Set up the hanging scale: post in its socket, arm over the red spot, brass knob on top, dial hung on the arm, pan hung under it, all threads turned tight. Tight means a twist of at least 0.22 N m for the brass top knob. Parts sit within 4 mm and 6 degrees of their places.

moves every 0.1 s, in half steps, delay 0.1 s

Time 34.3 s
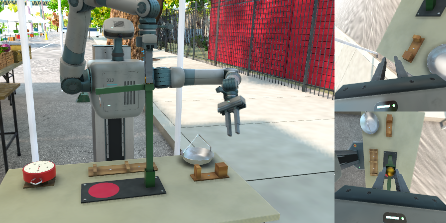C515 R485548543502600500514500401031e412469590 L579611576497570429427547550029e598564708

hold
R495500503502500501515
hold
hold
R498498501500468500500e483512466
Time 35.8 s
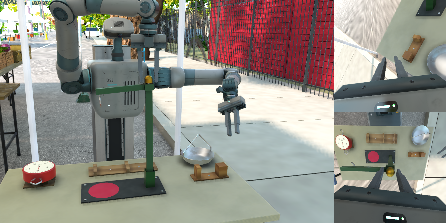C515 R485548543501600501595498530046e401482564 L580611576496570429427547550029e598564708

R496498501499356498500
R496498501497354497500
R498498501497354497500e499546454
R498498501499354498500
R498498501499356498500
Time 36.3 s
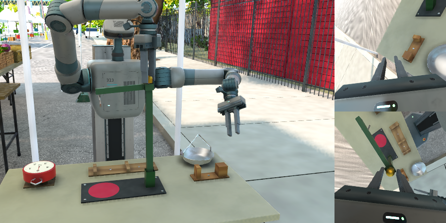C515 R484548543502600501524499597046e399491555 L579611576497570429427547550029e598564708

R498500501499356498500e508546461
R498500501497356497500
R496500501496356499500
R496498501496354499500
R498498501498354499500e514544473
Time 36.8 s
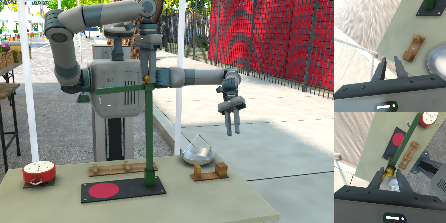C515 R484548543502600501430501572046e400500547 L579611576497570429427547550029e598564708

R498498501498354499500
R498498501498356499500
R498500501499356498500
R498500501499356498500e517540478
R496500501499354498500
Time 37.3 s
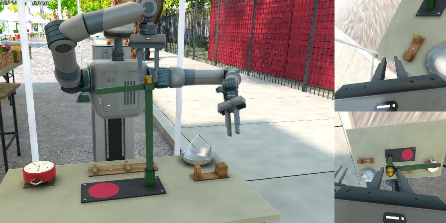C515 R485548543502600502402502479046e403509542 L579611576497570429427547550029e598564708

R495498503496354499500
R497498503496356499500
R498498501496388499500
R498498501498432499500
R498498501
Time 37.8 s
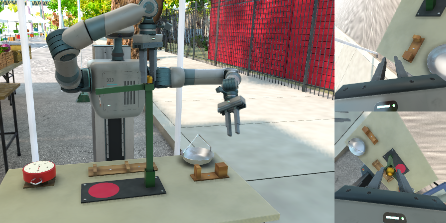C515 R484548543502600501453502412046e406515539 L580611576496570429427547550029e598564708

R497498503500490500460
R497498503500496500460
R498498501500498500460
R498498501500500500490
R498498501500500500490
R498498501500500500490
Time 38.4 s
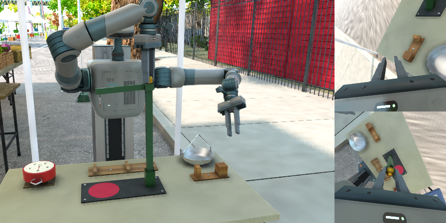C515 R485548543502600501457502410031e406516539 L579611576497570429427547550029e598564708

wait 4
R496498501502546501500e490474512
R496500501502592501500
R496500501502626501500
R495500503502638501500e487460521
R498500501504642501500
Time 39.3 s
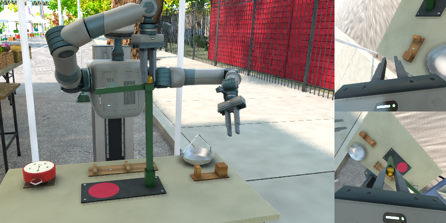C515 R484548543502600501415502447031e403509541 L579611576497570429427547550029e598564708

R496500501504646501500
R496500501503646503500e492460525
R496500501503646503500
R496500501503646503500
R496500501503646503500e497458530
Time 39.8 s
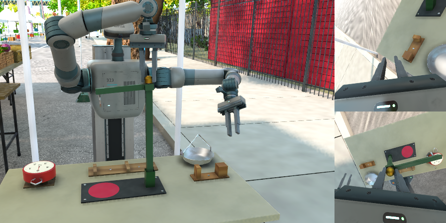C515 R485548543502600501406502535031e400501546 L580611576497570429427547550029e598564708

R496500501503646503500
R496500501503644503500
R496500501503644503500e503456537
R496500501503644503500
R495500503505646504500
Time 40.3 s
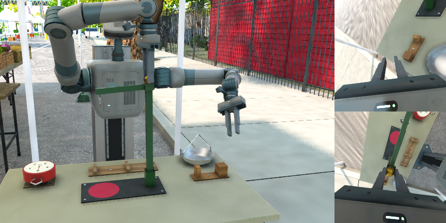C515 R485548543503600501481500598031e399492553 L579611576496570429427547550029e598564708

R495500503505646504500e511456545
R495500503505646504500
R495500503505646504500
R495500503503646503500
R495500503503644503500e519460554
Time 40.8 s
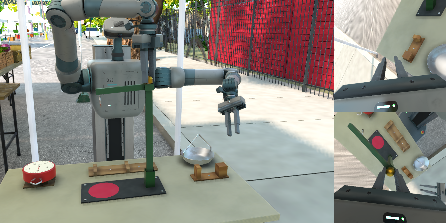C515 R485548543502600501574498568031e400483563 L579611576496570429427547550029e598564708

R495500503504644501500
R496500501503644503500
R496500501503646503500e531464562
R496500501503646503500
R496500501503646503500
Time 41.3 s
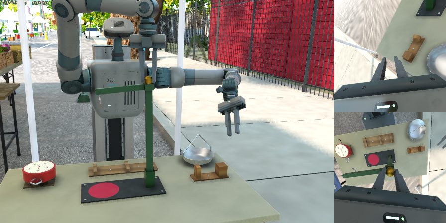C515 R485548543502600501596498473031e404475575 L579611576497570429427547550029e598564708

R496500501503644503500
R496500501503644503500e550474570
R495500503503638505500
R495498503503600505500
R495498503501556504500
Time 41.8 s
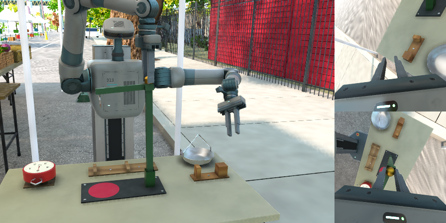C515 R485548543503600501530500405031e411469589 L579611576497570429427547550029e598564708

R496498501501522502500
hold
hold
hold
R495498503502500501515
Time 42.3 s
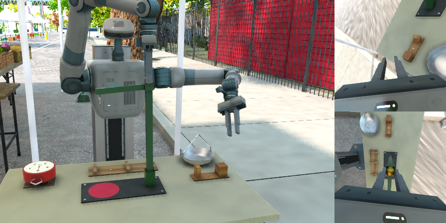C515 R485548543502600501514500401031e412469590 L579611576497570429427547550029e598564708

hold
hold
hold
R499500502500476500500e494510477
R499500502498432499500
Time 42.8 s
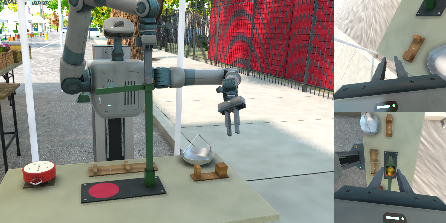C515 R484548543502600502517501401046e412469589 L579611576496570429427547550029e598564708

R498498501498392499500
R496498499496370499500
R496496501496360499500
R498496501497356497500
R498496501499356498500
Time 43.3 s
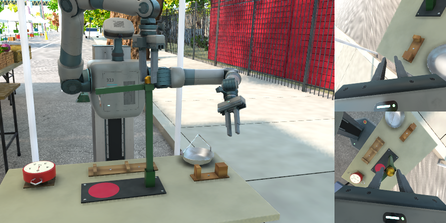C515 R484548543501600501585499448046e405474576 L579611576496570429427547550029e598564708

R498498501499356498500e480540435
R498498501498356499500
R498498501498356499500
R498498501499356498500
R496498501499356498500e492546445
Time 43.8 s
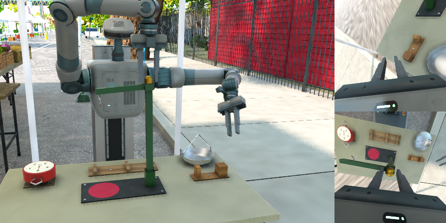C515 R485548543501600501589499545046e401482564 L580611576497570429427547550029e598564708

R496500501499354498500
R496498501499354498500
R498498501499354498500e503548455
R498498501499356498500
R498500501498356499500
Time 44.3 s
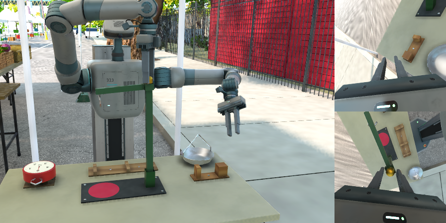C515 R484548543502600501508499600046e399492554 L579611576496570429427547550029e598564708

R498500501498356499500
R498498501498356499500e510544466
R498498501499356498500
R498498501499354498500
R496500501498354499500e515544471
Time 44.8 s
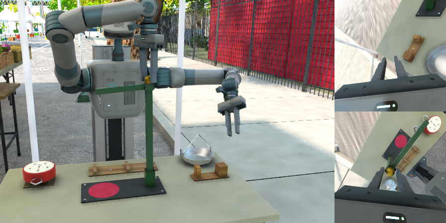C515 R485548543502600501414501551046e401501547 L579611576497570429427547550029e598564708

R496500501498354499500
R498498501498356499500
R497498503498356499500e519540479
R497498503498356499500
R498498501498354499500
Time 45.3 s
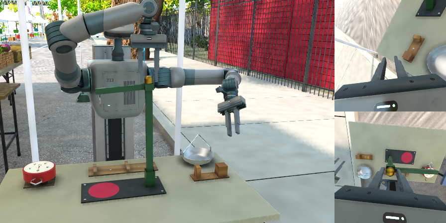C515 R484548543501600501407501463046e403509542 L579611576497570429427547550029e598564708

R498498501498354499500e519538485
R498500501498378499500
R498500501498422499500
hold
hold
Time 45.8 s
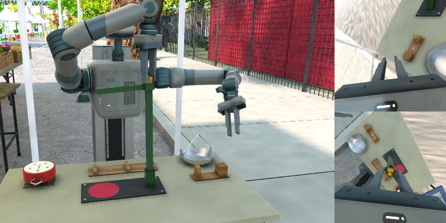C515 R485548543501600501456501410046e406514539 L579611576496570429427547550029e598564708

R496498501500496500460
R496498501500500500460
R496498501500500500460
R496498501500500500490
R496498501500500500490
R496498501500500500490
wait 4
R496498501500546500500e493476510
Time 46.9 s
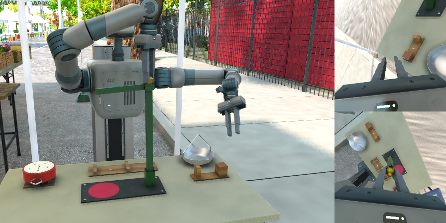C515 R485548543501600501458501409031e406515539 L580611576497570429427547550029e598564708

R496498501502592501500
R496498501502626501500
R496498501502640501500e487458521
R496498501502644501500
R496498501502646501500
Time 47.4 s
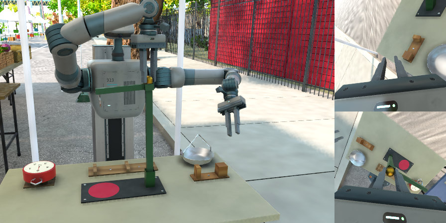C515 R485548543501600501410502456031e402507543 L579611576496570429427547550029e598564708

R496498501501646502500e492458527
R496498501501646502500
R496498501501646502500
R496498501501646502500e498456533
R496498501501646502500
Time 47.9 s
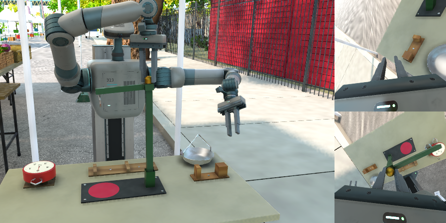C515 R485548543502600501415501553031e400499548 L579611576496570429427547550029e598564708

R496498501501646502500
R496498501501646502500e507454540
R496498501503646503500
R495498503503646503500
R495498503503646503500e513454548
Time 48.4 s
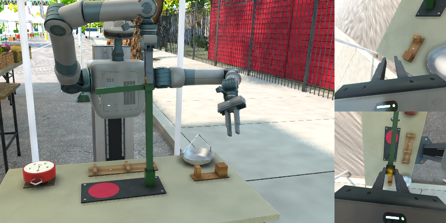C515 R485548543502600501501499600031e399490555 L579611576496570429427547550029e598564708

R495498503503644503500
R497498503503644503500
R496498501501646502500
R496498501501646502500e524458558
R496498501501646502500
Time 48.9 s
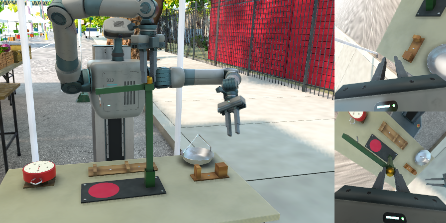C515 R485548543502600501586498551031e401481566 L579611576497570429427547550029e598564708

R496498501501644502500
R496498501501644504500e537462565
R496498501503646505500
R496498501503646505500
R496498501503644505500
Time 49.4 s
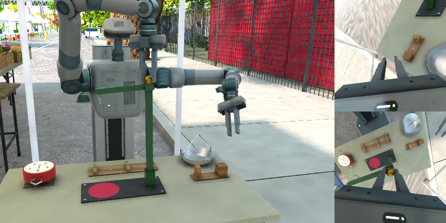C515 R485548543503600501589498454031e405473579 L579611576497570429427547550029e598564708

R496498501503640505500
R496498501503634505500
R495498503501602502500
R495498503501560502500
hold
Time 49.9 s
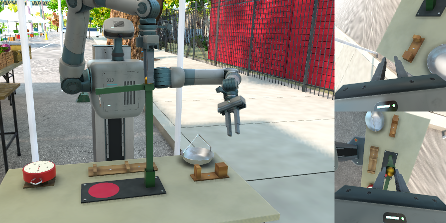C515 R485548543502600501520500402031e412469589 L580611576496570429427547550029e598564708

hold
hold
hold
R496498501499500502515
hold
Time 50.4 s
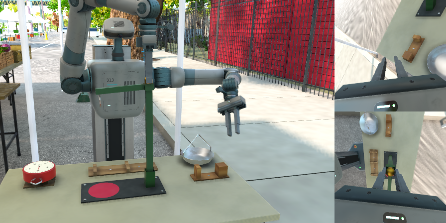C515 R485548543502600501514500401031e412469590 L579611576496570429427547550029e598564708

hold
hold
R498498501500482500500e492510477
R498498501500442500500
R496498501501400498500
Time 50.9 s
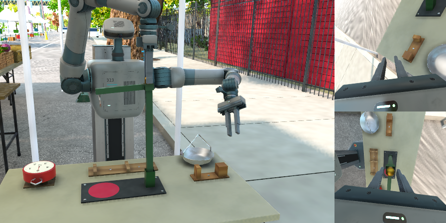C515 R485548543501600501531500405046e411470588 L580611576496570429427547550029e598564708

R496498501499372498500
R496498501499360498500
R498498501498356499500
R498498501498356499500
R498498501498356499500e482538436
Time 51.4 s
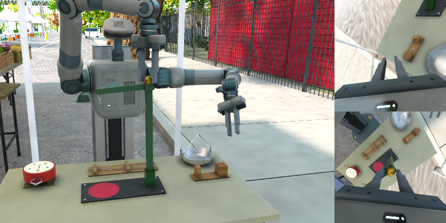C515 R484548543501600501593500463046e404476573 L579611576497570429427547550029e598564708

R498498501499356498500
R496498501499356498500
R496498501499356498500e490544445
R498498501499356498500
R498498501498356499500
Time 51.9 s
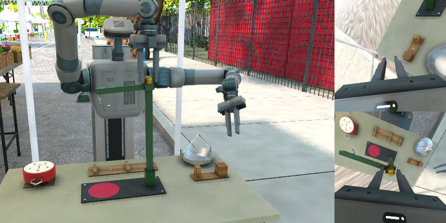C515 R484548543501600500581499559046e400484562 L579611576496570429427547550029e598564708

R498498501498354499500
R498498501498354499500e504548453
R496498501500356500500
R498498501500356500500
R498500501500356500500e509546463
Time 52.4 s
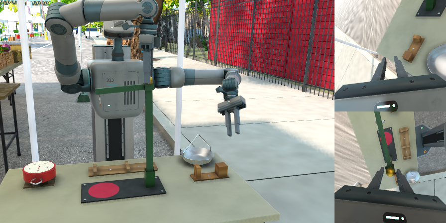C515 R484548543501600501492500600046e400494552 L579611576497570429427547550029e598564708

R498500501499354498500
R498498501499354498500
R496498501499354498500e511544470
R496498501498356499500
R498498501498356499500
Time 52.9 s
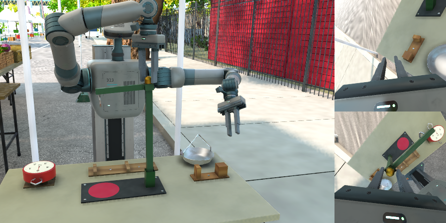C515 R484548543501600501411501546046e401502546 L579611576497570429427547550029e598564708

R498498501498356499500
R498500501498354499500e519540479
R496500501498354499500
R498498501498354499500
R497498503498356499500
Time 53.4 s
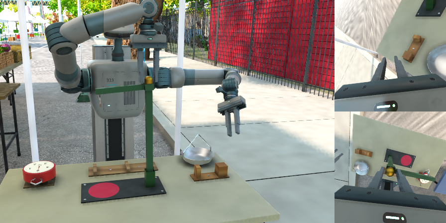C515 R484548543501600501414502448046e404511541 L579611576497570429427547550029e598564708

R497498503498372499500
R498500501498414499500
hold
hold
R495498503500494500460
